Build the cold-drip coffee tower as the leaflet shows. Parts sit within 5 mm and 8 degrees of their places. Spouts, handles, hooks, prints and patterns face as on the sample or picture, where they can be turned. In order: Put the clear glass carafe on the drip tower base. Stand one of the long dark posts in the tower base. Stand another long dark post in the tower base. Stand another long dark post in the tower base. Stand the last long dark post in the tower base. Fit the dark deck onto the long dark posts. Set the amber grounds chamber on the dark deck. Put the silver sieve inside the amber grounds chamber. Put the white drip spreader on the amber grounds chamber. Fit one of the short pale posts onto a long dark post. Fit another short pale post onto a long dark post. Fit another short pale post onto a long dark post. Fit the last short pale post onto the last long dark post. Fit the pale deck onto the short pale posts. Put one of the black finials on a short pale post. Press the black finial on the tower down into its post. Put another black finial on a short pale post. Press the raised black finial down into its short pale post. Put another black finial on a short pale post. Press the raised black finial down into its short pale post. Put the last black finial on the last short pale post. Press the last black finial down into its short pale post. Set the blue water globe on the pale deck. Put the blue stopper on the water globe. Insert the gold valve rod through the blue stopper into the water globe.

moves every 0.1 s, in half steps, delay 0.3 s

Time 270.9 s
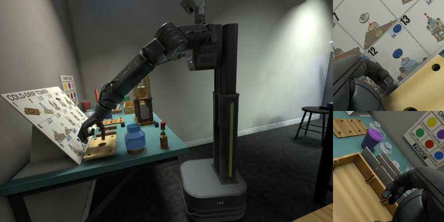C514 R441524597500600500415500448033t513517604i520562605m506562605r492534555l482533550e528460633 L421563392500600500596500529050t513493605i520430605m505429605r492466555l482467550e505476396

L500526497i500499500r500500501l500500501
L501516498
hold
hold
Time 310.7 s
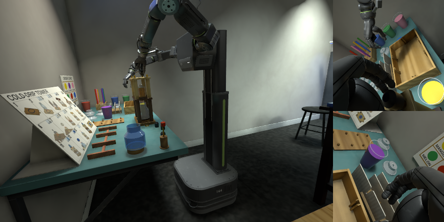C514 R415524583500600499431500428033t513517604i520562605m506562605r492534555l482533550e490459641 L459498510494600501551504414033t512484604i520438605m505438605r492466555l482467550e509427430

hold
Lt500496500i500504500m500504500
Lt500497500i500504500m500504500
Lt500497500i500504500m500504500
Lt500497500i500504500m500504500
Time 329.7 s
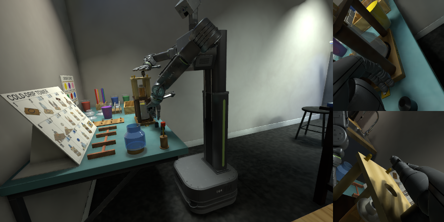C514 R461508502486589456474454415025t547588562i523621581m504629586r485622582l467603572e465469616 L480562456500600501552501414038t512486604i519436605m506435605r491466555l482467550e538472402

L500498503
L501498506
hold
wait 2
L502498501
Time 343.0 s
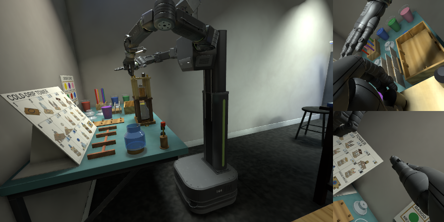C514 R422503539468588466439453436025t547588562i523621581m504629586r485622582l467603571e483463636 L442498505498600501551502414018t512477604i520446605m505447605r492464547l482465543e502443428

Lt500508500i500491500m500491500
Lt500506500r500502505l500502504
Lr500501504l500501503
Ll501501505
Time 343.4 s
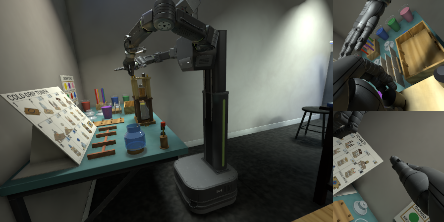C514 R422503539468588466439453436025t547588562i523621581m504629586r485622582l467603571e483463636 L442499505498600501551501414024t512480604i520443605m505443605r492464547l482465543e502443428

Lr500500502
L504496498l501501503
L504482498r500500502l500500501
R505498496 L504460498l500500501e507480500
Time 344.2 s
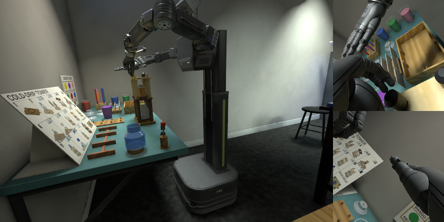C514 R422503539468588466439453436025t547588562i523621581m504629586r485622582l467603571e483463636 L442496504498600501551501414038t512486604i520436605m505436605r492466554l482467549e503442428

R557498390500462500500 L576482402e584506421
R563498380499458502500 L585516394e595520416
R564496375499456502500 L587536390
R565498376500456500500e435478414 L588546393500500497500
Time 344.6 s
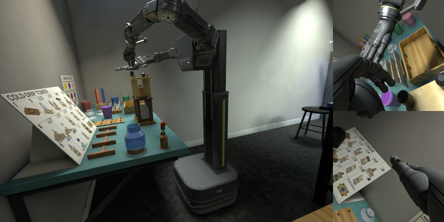C514 R428503529472588463447453429025t547588562i523621581m504629586r485622582l467603571e476463630 L449483497498600501551502414038t512486604i520436605m505436605r492466555l482467550e513438419

R563502382500456500500 L588548393
R556508395500460500500 L588548393
R541520426500472500500 L589550392
R525530456498484499500 L588550393e624552461
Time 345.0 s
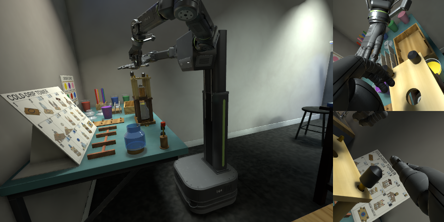C514 R438503509481588457466453419025t547588562i523621581m504629586r485622582l467603571e466460617 L462488479498600501552502414038t512486604i520436605m505436605r492466555l482467550e530443407

R514526481 L588556396498500496500e623546472
L583564402
L575582414
L562600427
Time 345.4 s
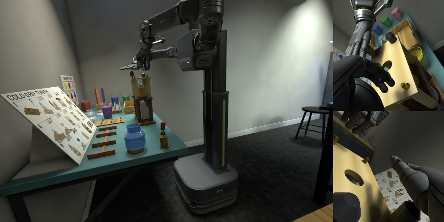C514 R444506497488589455478454414025t547588562i523621581m504629586r485622582l467603571e461460610 L473495464498600501552502414038t512486604i520436605m505436605r492466555l482467550e545450400

L544620448
R499500502 L528632469
L516638485
L509642494
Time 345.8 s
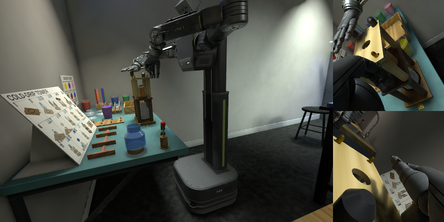C514 R445508496489588454479453414025t547588562i523621581m504629586r485622582l467603571e461462609 L486510448500600501552501414038t512486604i520436605m505436605r492466555l482467550e565460398

L506642499
L504642501e444526501
L503636502e440528503
L503628500e438532506
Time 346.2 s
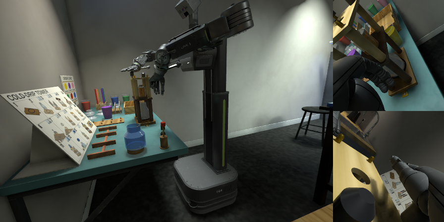C514 R444508496489588454479453414025t547588562i523621581m504629586r485622582l467603571e461462609 L489529445500600501552501414038t512486604i520436605m505436605r492466555l482467550e564463398

L502604501
L502576501
L503544502
hold
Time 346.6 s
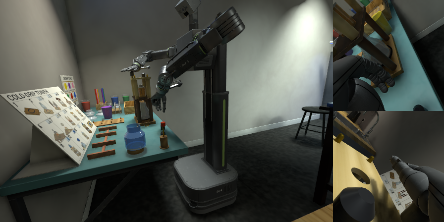C514 R444508496489588454479453414025t547588562i523621581m504629586r485622582l467603571e461462609 L489552445501600501551501414038t512486604i520436605m505436605r492466555l482467550e555468398

hold
hold
L502500501
hold
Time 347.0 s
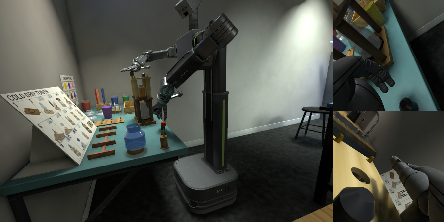C514 R444508496489588454479453414025t547588562i523621581m504629586r485622582l467603571e461462609 L489561445500600501551501414038t512486604i520436605m505436605r492466555l482467550e551471399

hold
hold
L500498503
R502500504
hold
L500498503
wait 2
R502498501
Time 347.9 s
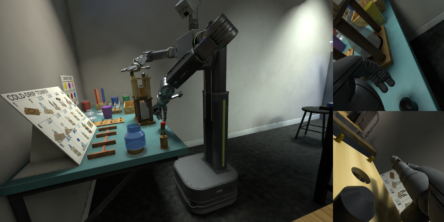C514 R444508497489588454479453414025t547588562i523621581m504629586r485622582l467603571e461462609 L489562445500600501551500414038t512486604i520436605m505436605r492466555l482467550e551471399

hold
R502502501
R502512501
R502518501
R502520501
R502518501
R502516501
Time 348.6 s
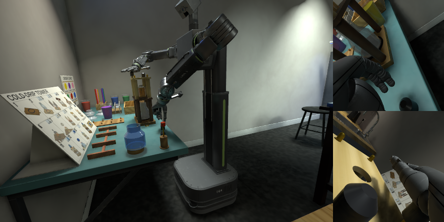C514 R444509497489588454479453414025t547588562i523621581m504629586r485622582l467603571e461463609 L489562445500600501551500414038t512486604i520436605m505436605r492466555l482467550e550471399

R500520503
R500522503
R499520502
R499516502
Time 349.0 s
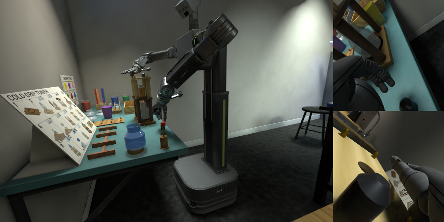C514 R444512497489588455479453414025t547588562i523621581m504629586r485622582l467603571e461465609 L489562445500600501551500414038t512486604i520436605m505436605r492466555l482467550e550471399

hold
hold
hold
R499518502
R498524503
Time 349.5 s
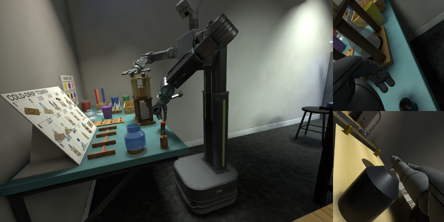C514 R444513497488589455479454414025t547588562i523621581m504629586r485622582l467603571e461466608 L489562445500600501551500414038t512486604i520436605m505436605r492466555l482467550e550471399

R498530503
R498534503
R496534502
hold
hold
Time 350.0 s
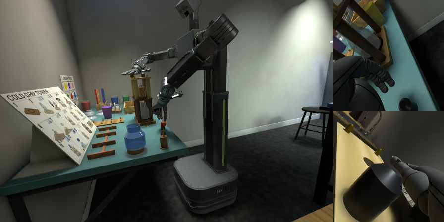C514 R444514497488589456479454414025t547588562i523621581m504629586r485622582l467603571e461467608 L489562445500600501551500414038t512486604i520436605m505436605r492466555l482467550e550471399

hold
R500504500 L497512500497500500500
R499484502 L497526500
R494456508496504499500 L497540500
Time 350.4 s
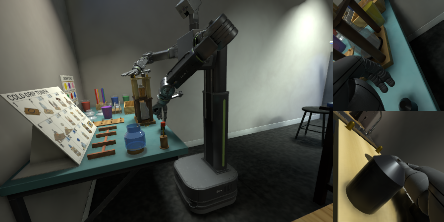C514 R444514497488589456479454413025t547588562i523621581m504629586r485622582l467603571e461466608 L489562445500600501551500414038t512486604i520436605m505436605r492466555l482467550e550471399

R492430521494510501500 L500546500
R484432551497522500500 L503544500
R477454578497534500500e540494567 L505536504e488520506
R466476595499542502500 L503524502e486512505
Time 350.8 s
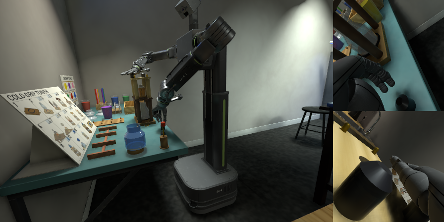C514 R443511498488589456478454414025t547588562i523621581m504629586r485622582l467603571e461465609 L488566445500600500551500414038t512486604i520436605m505436605r492466555l482467550e549473400

R462488597499544502500 Le490504503
R466494582500538500500
R476496562500528500500
R487498538
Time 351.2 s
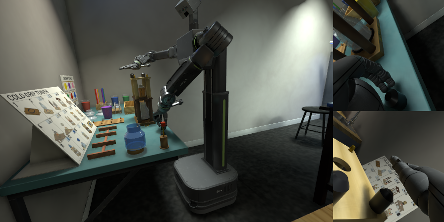C514 R438504511479588458460453421025t547588562i523621581m504629586r485622582l467603571e468463621 L489572445500600499551500414038t512486604i520436605m505436605r492466555l482467550e546477401

hold
hold
R500500503500502500500
hold
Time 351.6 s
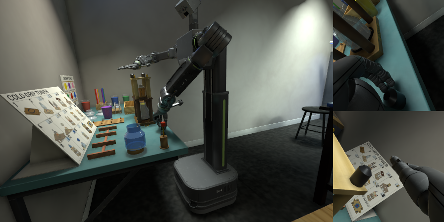C514 R434503519474588461451453426025t547588562i523621581m504629586r485622582l467603571e472465626 L489572445500600499551500414038t512486604i520436605m505436605r492466555l482467550e546476401

hold
hold
Lt501498500i500502500m500502500
Lt501495500i500504500m500504500
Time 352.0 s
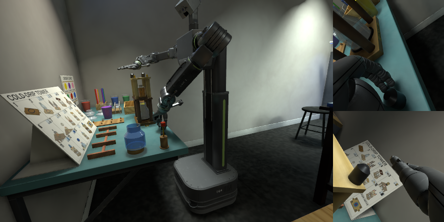C514 R434503519474588461451453427025t547588562i523621581m504629586r485622582l467603571e473465626 L488572445500600499551500414038t512486604i520436605m505436605r492466555l482467550e546476401

hold
Lt500496500i500504500m500504500
Lt500497500i500504500m500504500
Lt500497500m500504500
Lt500497500i500504500m500504500
Lt500497500i500503500m500504500
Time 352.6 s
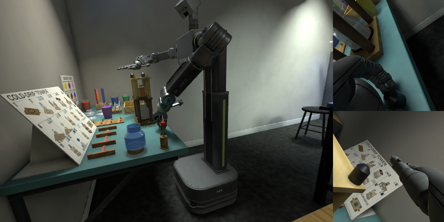C514 R434503519474588461451453427025t547588562i523621581m504629586r485622582l467603571e473465626 L488572445500600499551500414029t513481604i520440605m505440605r492466555l482467550e546476401

Lt500497500i500504500m500504500
Lt500496500i500504500m500504500
Lt500501500m500499500
Lt500496499i499500500m500501499
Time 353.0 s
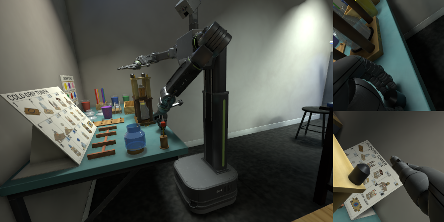C514 R434503519474588461451453427025t547588562i523621581m504629586r485622582l467603571e473465626 L489572445500600499551500414021t513478604i520444605m505445605r492466555l482467550e546476401

Lt501488497i499503499m500504498r500500498l500500498
Lt501483495i498505498m500507497
L500496503t501488497i499505498m500505498r500500498l501500498
L500482503i499507498m500506498r500500498l501500498
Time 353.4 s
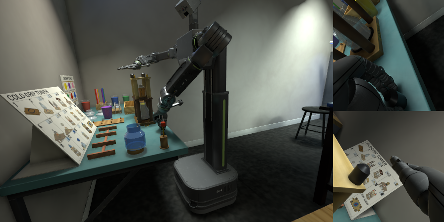C514 R434503519474588461451453427025t547588562i523621581m504629586r485622582l467603571e473465626 L489572445500600499551500414020t513479605i521446605m505446605r492466555l482467550e546476401

L502460501r500500498
L502430501r500500498l500500498
L502402501t501489497r500500498l500500498
L502378501t501488497r500500498
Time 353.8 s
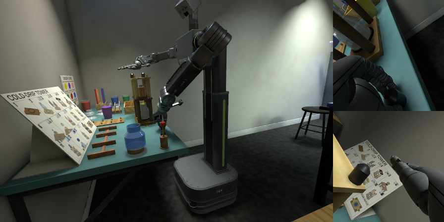C514 R434504519474588461451453427025t547588562i523621581m504629586r485622582l467603571e473465626 L488572445500600499551500414017t513476604i520445605m505447604r492466553l483467548e546476401

L502366501t501486496i499508498m500507498r500500498l500500498
L502360501t501484495i499509497r500500498
L500358503m500508497l500499498
L496356505r499499499
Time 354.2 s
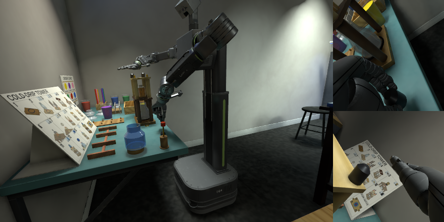C514 R434504519474588461451453427025t547588562i523621581m504629586r485622582l467603571e473465626 L488558445500600499552500414017t513476604i520445605m505447605r492466550l483467546e552469399

L490358510t502484495
Re498502499 L474364521e494466501
L457370530e464460501
L438382543i498508498r500499499l500499499e432454504
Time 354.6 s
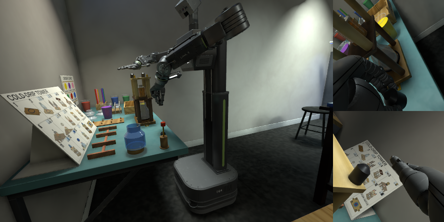C514 R434504519474588461451453427025t547588562i523621581m504629586r485622582l467603571e473465626 L488533445499600499552499414016t512476604i521446605m505447605r492466548l482466543e563463398

L425394554501500498500
L414406561
L409412564
L407416568
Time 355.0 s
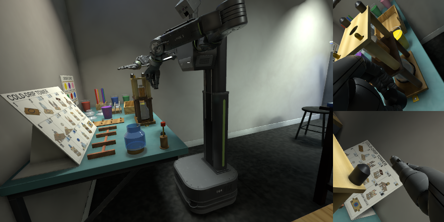C514 R434503519474588461451453427025t547588562i523621581m504629586r485622582l467603571e473465626 L482515449500600499552499414017t513476604i521446605m505448605r491465548l482466543e558458398

L407420568502500501500e392450541
L408430566e398454546
L414448561e407464548
L439480544e432480537
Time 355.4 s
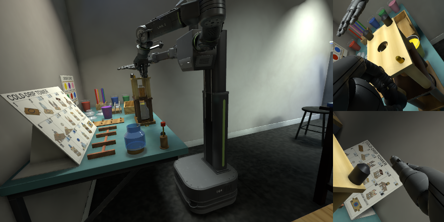C514 R434504519474588461450453427025t547588562i523621581m504629586r485622582l467603571e473465626 L468500458501600499552499414017t513476604i520446605m505447605r492465547l482465542e541450401

L465510526e459498522
L487520510
L498514503
hold
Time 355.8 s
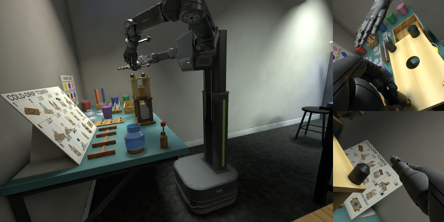C514 R434504519474588461451453427025t547588562i523621581m504629586r485622582l467603571e473465626 L454491468501600500551499414017t513476604i520446605m505447605r492465547l482465542e526444408

hold
L502500501
hold
L503500500
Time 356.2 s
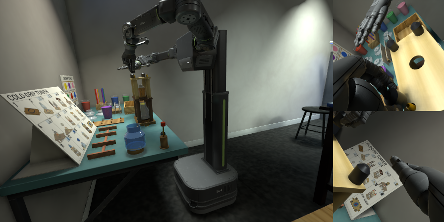C514 R434503519474588461451453427025t547588562i523621581m504629586r485622582l467603571e473465627 L452494470500600500552500414017t513476604i520446605m505448605r492465547l482465542e524444409

L508508496502500504500
L514514495504500505500
L514518495
L510518497
L504518498
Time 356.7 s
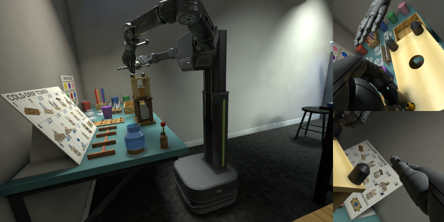C514 R434504519474588461451453427025t547588562i523621581m504629586r485622582l467603571e473465627 L452495469499600500552501414017t513476604i520446605m505448605r492465547l482465542e524445409

L503516500
hold
L503506500
hold
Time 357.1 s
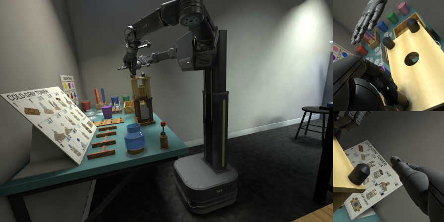C514 R434504519474588461451453427025t547588562i523621581m504629586r485622582l467603571e473465627 L453498469498600501552502414017t513476604i520446605m505448605r492465547l482465542e526447408

hold
Lt502488497i499507498m499506498r500499500
Lt501496499i500502499m500502499r500499500
Lt500501500i500499500m500499500r500501500
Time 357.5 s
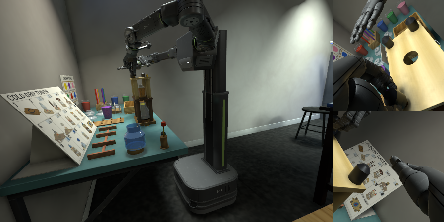C514 R434503519474588461451453427025t547588562i523621581m504629586r485622582l467603571e473465627 L453498469498600501552502414016t513476604i520446605m505448605r492465547l482465542e526447408

Lt500501500i500499500m501498500r500501500
Lt500502500i500498500m500498500
Lt500502500i500498500m500497500
Lt500506500i500494500m500493500r500500501l500500501
